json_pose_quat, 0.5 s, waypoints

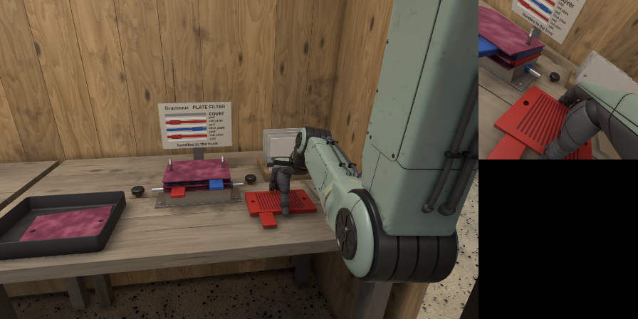R 288 -433 843, 8 0 -100, 46 -89 3, 115, tips 20 -12 148, 27 123 150, 5 123 150, -16 123 146. Base. Camera 158 280 1261, 32 -87 -37, -94 -35 0
{"arm": {"position": [0.288, -0.433, 0.843], "rotation": [0.007, 0.971, 0.236, 0.040], "gripper": 0.115, "thumb": [0.020, -0.012, 0.148], "index": [0.027, 0.123, 0.150], "middle": [0.005, 0.123, 0.150], "ring": [-0.016, 0.123, 0.146]}, "base": [0.000, 0.000, 0.000]}

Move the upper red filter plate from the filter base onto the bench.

{"arm": {"position": [0.289, -0.432, 0.838], "rotation": [0.009, 0.971, 0.236, 0.040], "thumb": [0.019, -0.014, 0.148], "index": [0.027, 0.124, 0.150], "middle": [0.005, 0.125, 0.150], "ring": [-0.016, 0.124, 0.146]}}
